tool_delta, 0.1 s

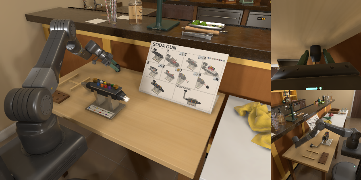R -138 613 1259, 71 71 -2, 2 0 100, 50. Base. Camera 1416, -1 54 84, 100 2 0

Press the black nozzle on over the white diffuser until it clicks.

R500499500 B500500500
